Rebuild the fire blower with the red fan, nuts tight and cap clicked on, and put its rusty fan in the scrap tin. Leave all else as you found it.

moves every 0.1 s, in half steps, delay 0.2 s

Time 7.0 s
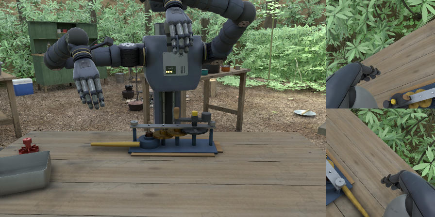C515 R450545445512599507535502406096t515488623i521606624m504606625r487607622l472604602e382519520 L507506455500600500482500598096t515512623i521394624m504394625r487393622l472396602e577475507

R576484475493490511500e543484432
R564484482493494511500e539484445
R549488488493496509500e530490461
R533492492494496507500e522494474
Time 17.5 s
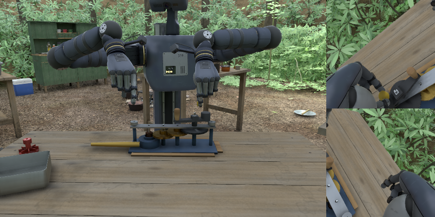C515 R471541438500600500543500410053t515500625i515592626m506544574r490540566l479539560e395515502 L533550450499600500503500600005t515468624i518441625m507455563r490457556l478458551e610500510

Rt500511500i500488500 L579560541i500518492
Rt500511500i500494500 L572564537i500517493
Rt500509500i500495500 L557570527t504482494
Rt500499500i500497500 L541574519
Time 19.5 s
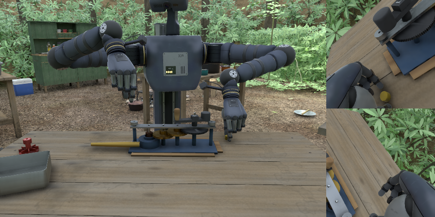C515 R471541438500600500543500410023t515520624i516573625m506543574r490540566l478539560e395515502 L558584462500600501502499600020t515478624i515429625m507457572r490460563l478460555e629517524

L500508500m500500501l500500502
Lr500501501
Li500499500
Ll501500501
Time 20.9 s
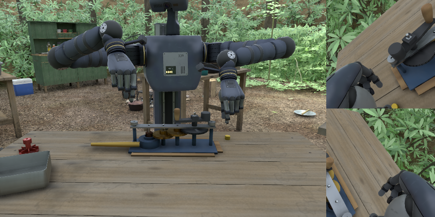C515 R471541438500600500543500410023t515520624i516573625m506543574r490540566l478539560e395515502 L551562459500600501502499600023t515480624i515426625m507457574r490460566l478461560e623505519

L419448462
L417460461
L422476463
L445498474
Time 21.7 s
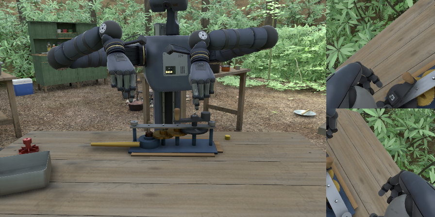C515 R471541438500600500543500410023t515520624i516573625m506543574r490540566l478539560e395515502 L524550446500600501503499600023t515480624i515426625m507457574r490460566l478461560e599499505

hold
L500502500500494500500
L501504502500486500500
L501508502500478500500
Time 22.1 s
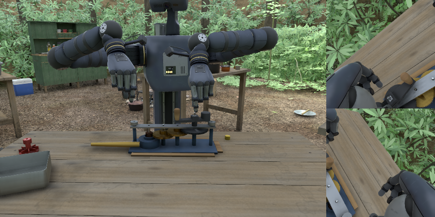C515 R471541438500600500543500410023t515520624i516573625m506543574r490540566l478539560e395515502 L524551446500600500503500600023t515480624i515426625m507457574r490460566l478461560e599499504

L499514503500474500500
L498520501499478498500
L498524501499484498500t500496500i500503500
L500526500500490500500t500495500i500504500
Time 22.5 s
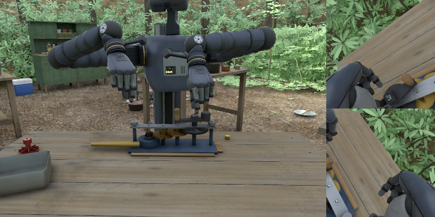C515 R471541438500600500543500410023t515520624i516573625m506543574r490540566l478539560e395515502 L524553446500600500487500599023t515480624i515426625m507457574r490460566l478461560e595499503

L503524501i500504500
L501514502t500496500i500504500
Lt500497500i500504500
Lt500497500i500504500
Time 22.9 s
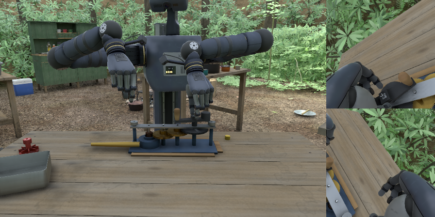C515 R471541438500600500543500410023t515520624i516573625m506543574r490540566l478539560e395515502 L524558446500600500481500598017t515475624i515430625m507457574r490460566l478461560e594501502

Lt500497500i500504500
Lt500497500i500504500
Lt500496500i500504500
Li500500501
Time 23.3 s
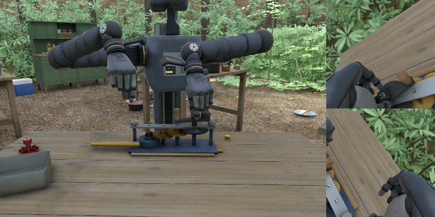C515 R471541438500600500543500410023t515520624i516573625m506543574r490540566l478539560e395515502 L524558446500600500481500598010t515471624i515435625m507457574r490460566l478461560e594501502

Lt500493498i501508498m500500499l501500499
Lt501484495i503517494m500500497r500500497l501500497
Lt502477491i504525489
Lm500500497r500500497l501500497
L500496500t502475491i504524491m500500497r500500497l501499497
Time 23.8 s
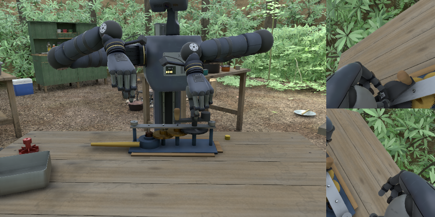C515 R471541438500600500543500410023t515520624i516573625m506543574r490540566l478539560e395515502 L524558446500600500481500598007t515469624i515438625m507457572r490460564l479461558e594501502

L500480500m500500497r500500497
L500462500t503475491m500500497r500500497l500500498
L500448500i505524490m500500497r500499497l500500498
L504446499
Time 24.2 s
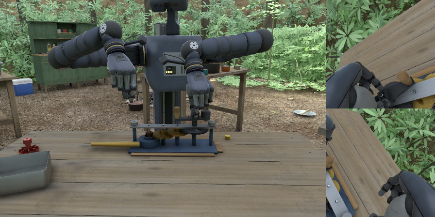C515 R471541438500600500543500410023t515520624i516573625m506543574r490540566l478539560e395515502 L524555446500600500481500598007t515468624i515438625m507456568r490460560l479460554e594500502

L525468486500504500500t503476491m500500497r500499498l500499498
L549500471500508500500t508478491i491523489m500500497
L571532456500510500500t513480492i489523489m500499498r499499499
L580548451500510500500t516481493i492525488m500499498r499499499l500499499
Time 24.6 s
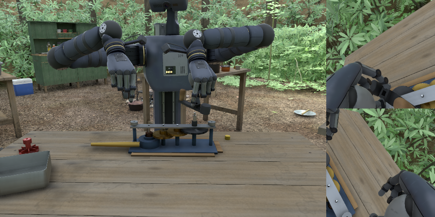C515 R471541438500600500543500410023t515520624i516573625m506543574r490540566l478539560e395515502 L529548443500600500484500599000t507463622i529441625m507456564r490459557l479460552e598497504

L583554449500510500500t517477491i498524489r500499499
L583554449500512500500t510474490i502522491r500499499l500499499
L584556451500512500500t501474490i504521492r500498499
L584556451498512501500t495476491i504522491
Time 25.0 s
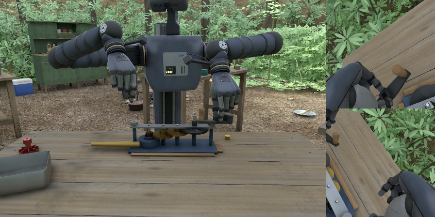C515 R471541438500600500543500410023t515520624i516573625m506543574r490540566l478539560e395515502 L547559433500600501492499600006t525468624i515439625m507455562r490458556l478459551e608505508

L580556452498512501500
L575556455500510500500
L556558466500508500500t496477491
L535558478
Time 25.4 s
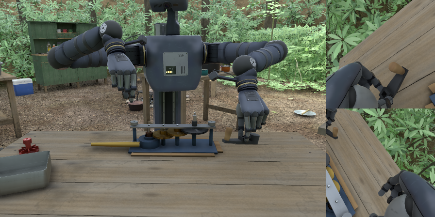C515 R471541438500600500543500410023t515520624i516573625m506543574r490540566l478539560e395515502 L564572423500600501500499600006t522467624i515438625m507455562r490457556l478458551e613513510

L515546490t497477491i505524490
L504530499t498482493i504520492
L498514501t500493498i498509497
Lt506501500i492500499
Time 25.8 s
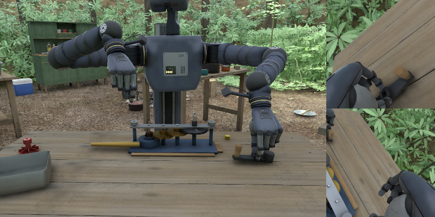C515 R471541438500600500543500410023t515520624i516573625m506543574r490540566l478539560e395515502 L569582420500600501502499600006t515467624i524438626m507455562r490457556l478458551e613519510

Lt506501500i497498500
Lt503502500i498497500
Lt501503500i499496500
Lt498510500i499491500m500501505r500501502l500501501
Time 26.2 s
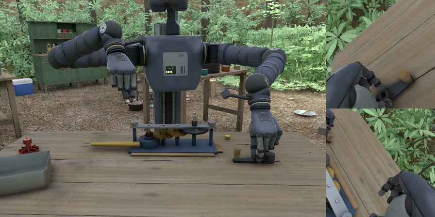C515 R471541438500600500543500410023t515520624i516573625m506543574r490540566l478539560e395515502 L569582420500600501502499600011t520471624i515435626m507455562r490457556l478458551e613519510

Lt496508500i500493500m500502507r500502506l501502506
Lm499501509r500501504l500501504
Lt497502500r500503504l500501502
Lm500499504r500502504l501501503
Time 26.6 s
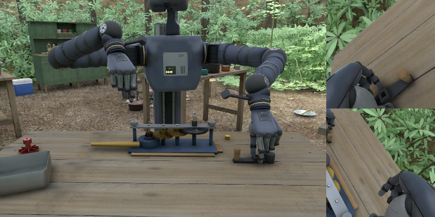C515 R471541438500600500543500410023t515520624i516573625m506543574r490540566l478539560e395515502 L569583420500600501502499600022t517479624i515427626m507457570r490459560l478460555e613519510

hold
Lt499500500
Lm500500501r500499502l500500502
hold
L500498500
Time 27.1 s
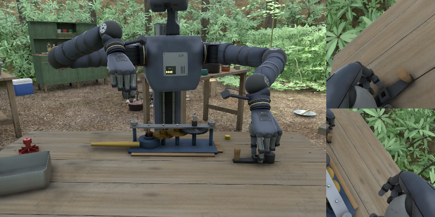C515 R471541438500600500543500410023t515520624i516573625m506543574r490540566l478539560e395515502 L569582420500600501502499600024t515480624i515426626m507457574r490460565l479461559e613519510

R501502502500506500500 L500484500
R501506504500514500500 L499466503500502500500t500501500
R502510506498522501500 L486450514500510500500
R501514508500530500500 L471442526500520500500
R502516510500534500500 L458448537500528500500
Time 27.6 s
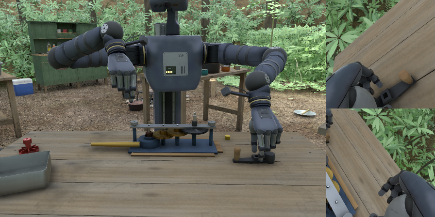C515 R471541439500600500537500407023t515520624i516573625m506543574r490540566l478539560e395515501 L568578420500600501503499600024t515480624i515426626m507457574r490460566l479461559e614516511

R502516510500536500500 L450458544500532500500
R504516509500536500500 L446468548500534500500
R503516507500536500500 L446470550501536502500
R503516507501536502500 L444474551501538502500
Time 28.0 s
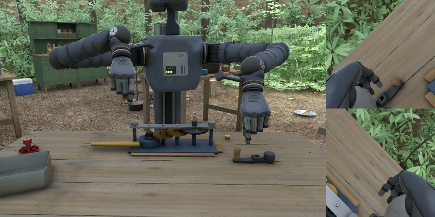C515 R472545441501600500512500401023t515520624i516573625m506543574r490540566l478539560e398516499 L559568428500600500524500597024t515480624i515426626m507457574r490460566l479461559e617512513

R504518509501536502500 L444474549500538500500
R504518509500536500500e520498480 L446474548500536500500
R502516510500536500500 L449474545501534502500
R501514508500536500500 L460478536501526502500
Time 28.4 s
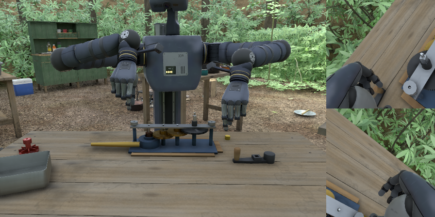C515 R472549442500600500485500401023t515520624i516573625m506543574r490540566l478539560e402517495 L547562438500600500550500587024t515480624i515426626m507457574r490460566l479461559e618510514

R504518509500536500500 L471486526502518499500
R503518507501536502500 L486494514502510499500e497490499
R503516507501536502500e526494479 L495498504
R504516509500536500500e525484482 Le500498500
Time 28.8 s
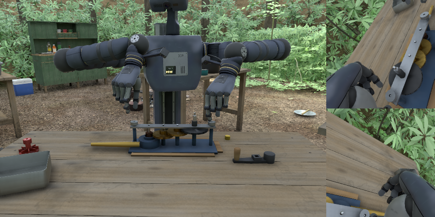C515 R473552444500600499460500409023t515520624i516573625m506543574r490540566l478539560e407517491 L539558445500600500564500577024t515480624i515426626m507457574r490460566l479461559e617509514

R502516510500536500500e524480484 Le500502500
R501516508500534500500e524482484 Le500504500
R503514507500532500500e522484485
R502512506500526500500e520484490
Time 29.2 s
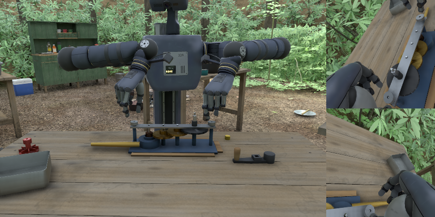C515 R473556446500600500437500423023t515520624i516573625m506543574r490540566l478539560e412514488 L539558446500600501564499576024t515480624i515426626m507457574r490460566l479461559e617509514

R502510506500518500500e514486492
R499504503500510500500e509492496
Re504494499
hold
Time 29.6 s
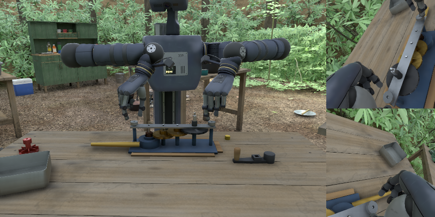C515 R473558447500600499425499434023t515520624i516573625m506543574r490540566l478539560e415511486 L539558445500600501564499577024t515480624i515426626m507457574r490460566l479461559e617509514

hold
R501510502502500499500 L500510500
R501518504e500500500 L500520500
R501522504e500494500 L499524498
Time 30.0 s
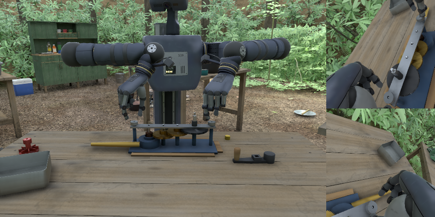C515 R473558447500600499424500435023t515520624i516573625m506543574r490540566l478539560e415511486 L539558445500600501564500577024t515480624i515426626m507457574r490460566l479461559e617509513

R501520502t500503500i500497500e500492500 L497520499t500496500i500505500
R501518502t500511500i500489500e500494500 L500516500t500488500i501513500
R500514500e504490500 L501514502i501513500
Rt500510500i500489500 L501508502t500489500i500507499e500506500
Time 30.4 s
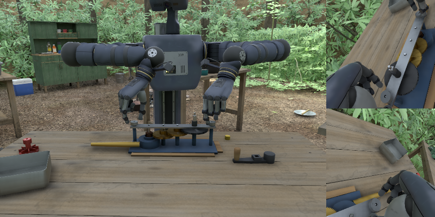C515 R473563448500600500424500435020t515522624i516571625m506543574r490540566l478539560e415510486 L538563445500600501564499577021t515478624i515429626m507457574r490460566l479461559e617511513

Rt500500499i500498499 L500502500t500499499i500505498
R500500500t501507498i501492497m500500498r500500497l501500498 Lt500493497i501512496m500500498r500500498l500500499
Rt502513496i503486495m500500497 Lt501487495i503517494m500500497r500500497l501500497
Rt501515495i502486495m500500497r500500497l501500497 Lt501484495i503518494m500500497r500500497
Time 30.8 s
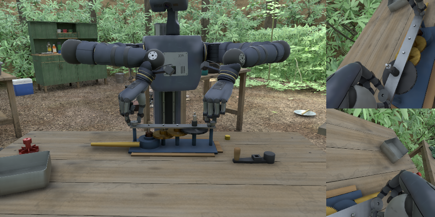C515 R473564448500600500424500435012t515528624i515565626m506543574r490540566l478539560e416509486 L538564445500600501564499577011t516472625i515436625m507456574r490460566l479461559e617512513

Rt501516495i502485495m500500497r500500497 Lm500500497r500500497l501499497
Rm500500497r500500497l501500498 Lm500500497r500500497
Rm500500497r500500497l500500498 Lm500500497r500500497l500500498
Rm500500497r500500497l500500498 L501498502m500500497r500500497l500500498
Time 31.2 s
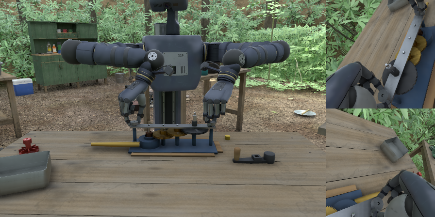C515 R473564448500600500424500435010t515529624i515564625m506544570r490540562l479539556e415509486 L538564445500600501564499577010t516471624i515438625m507456570r490460562l479461556e617512513

R502496499
Rm500500497r500501497l500501498 Lt500485496m500500497r500499497l500499498
hold
Rm500500497l500501498 Lm500500497
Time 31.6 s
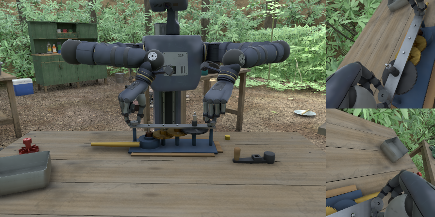C515 R473564448500600500424500435010t515529624i515564625m506544567r490540559l479539554e416509486 L538564445500600501564499577010t516471624i515437625m507456567r490460559l479460553e617512513

Lm500499498r499499499l500499499
R503496501500490500500t502516496m500501498r499501499l500501499 L501498502498490501500
R503498501500470500500e480482514 L501498502498472501500
R501498502500456500500 L503498501500458500500m500500499r500498499
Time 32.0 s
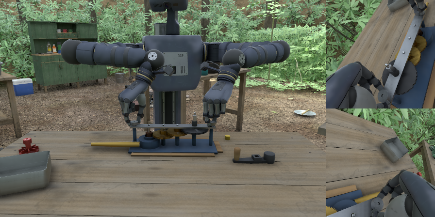C515 R474564448500600500424500435010t514529624i515564625m506544563r490541557l478541552e415509486 L538564445500600501564500577010t515471624i515437625m507455563r490459557l478459551e617511513

R501496502500452500500i503484495r500502499 L503498501500454500500
R500498500500464500500 L502498499500464500500
R500498500500482500500 L503498501500480500500t504485496
R503498501 L503498501
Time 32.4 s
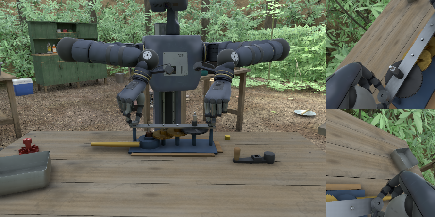C515 R473564448500600501447501415010t515529624i515564625m506545562r490543556l478541551e409507490 L538564445500600500539500592010t513471624i515438625m507455562r490457556l478459551e616509512

R503498501
hold
R501498502500484500500e489492511 L501498502499486498500
R501498502500458500500 L501498502499458498500
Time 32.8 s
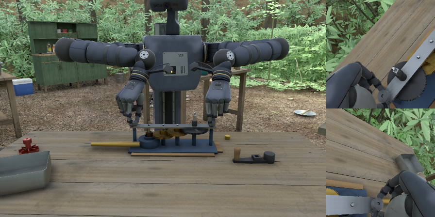C515 R473564448500600501451501413010t514529624i516564625m506545562r490543556l478541551e408507491 L538564445499600500534500594010t514471624i515438625m507455562r490457556l478459551e615509512

R501498502500432500500t504515495i502485495 L501498502502430499500
R501498502499412498500 L501498502502412499500
R501498502499404498500e436510563 L501498502500404500500
R501498502499402498500t503513496i502487496 L499498503499402498500
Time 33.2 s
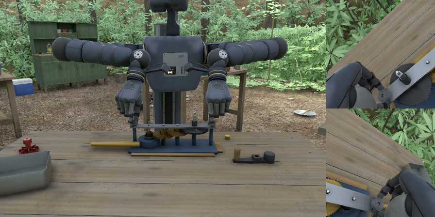C515 R474564448500600501485501401010t515530624i516564625m506545562r490543556l478541551e398508499 L539564445500600501499499600010t514471624i515438625m507455562r490457556l478459551e608507508

R503498501499406498500t501508498i501491498 L499498503499406498500t504484495i502516495
R503498501499412498500t501509498i501490498 L499498503500414500500
R503498501499416498500i501489497 L499498503500418500500
R501498502500418500500 L499500503502420499500e423486482
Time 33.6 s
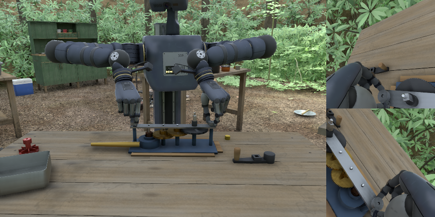C515 R473564448500600501552501415011t516529624i515565625m506545562r490543556l478541551e390510508 L539564445500600500435500576010t514471624i515438625m507455562r490457556l478459551e593507501

R501498502498420501500t502512497i502488497 L498500501502420499500e419460490
R501498502500416500500 L498498501500416500500
R501498502500408500500 L498498501500408500500
R503500501499400498500t501512497i502486496 L500500500500402500500e427520493
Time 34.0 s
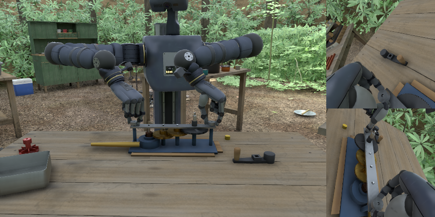C515 R473564447499600500591501458010t516529624i515564625m506545562r490543556l478541551e392512506 L539564445500600500403500526010t515471624i515437625m507455562r490457556l478459551e577503497

R501500504499398498500 L501502502502400499500e419500501
R501498504502404499500 L499500503500406500500e419488505
R501498502500418500500t501513496i502486496 L498500501500420500500e425492511
R501500502500448500500t501509498i502491498e537512469 L500500500501450502500t502490498i502511497e445496508
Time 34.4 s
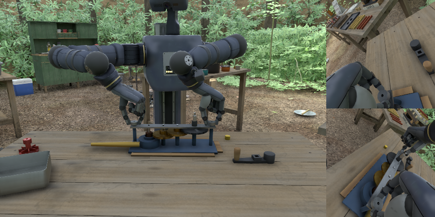C515 R474564448500600500596500528010t515529624i515564625m506545562r490543556l478541551e402514495 L539564445501600501410501456010t515471624i515437625m507455562r490457556l478459551e560504497

R499500503500506500500t500502500i500498500 L500498500499506503500t500498499i500503499e496484501
R499500503501560502500t500499500i500502500 L500500500501560502500t500501500i500499500e545474500
R498498501499594503500t500498500i499503500 L499500503501594502500t500503500i500498500e576476497
R500498500498604501500t500497500i500504500 L498500501501606502500t500503500i500497500e590496496
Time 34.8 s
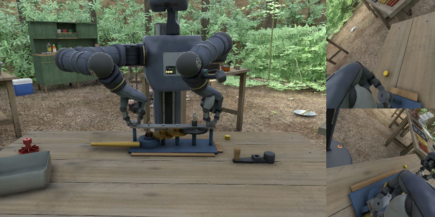C515 R474564448500600501589500545011t515528624i515565626m506545562r490543556l478541551e402516495 L539564445500600500419500441011t515471624i515436626m507455562r490457556l478459551e558501498

R500498500499600498500t500496500i500505500m500500501r500499501l500500501 L500500500498600501500t500505500i500495500m500500501r500501501l500500501e587502499
R502500499499592498500m500499506r500498504 L499500498498592501500t500502500i500495499m500501506r500502504l500500503
R500500500500586500500m500500507r500499503l501498505 L500498500500586500500t500501500i500497499m499500507r500501503l500501503
R501498502500584500500m500500506r500498506l501499503 L500498500500582500500i500499500m499500506r500501506l501502505e568480515
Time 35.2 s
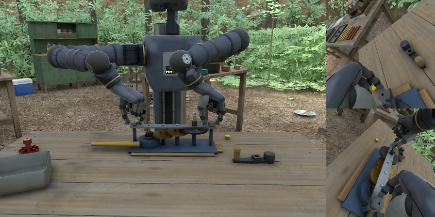C515 R473564448500600501597501475017t515525624i515570626m506544563r490543557l478541552e391513506 L539564445500600500401500510018t515476624i515431626m507455563r490457557l478459552e575499498

R501500502500582500500i500499500m500500506r500500504l501498504 L501500502501580502500m500500506l500501503
R503500501500584500500m500499504r500500504l501498503 L503500501501584502500m500500502r500500503l500500503
R502500499500590500500m500500503r500500502 L502500499500586500500i500501500m500500502r500500502l500500502
R501498497498596501500r500500502l500500502 L500500500500592500500m500500502r500500502
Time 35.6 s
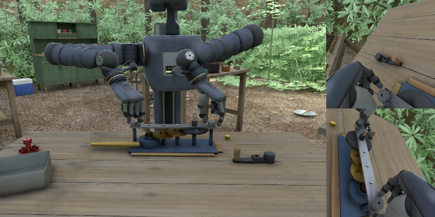C515 R473564448500600501565501424019t515524624i515571626m507544572r490541563l479539556e390511508 L538564445500600501425500566019t515476624i515429626m506456572r490459563l478460557e589495502

R501498497498604501500r500500502 L500500500501602502500
R501500497501608502500 L503500501501606502500t500500501r500501501l501500501
R502500499501602502500r500499501l500501501e573488432 L504502500499600503500r500501501
R500500500501594502500t500502500i500496500 L502502499501592502500t500499500i500503500
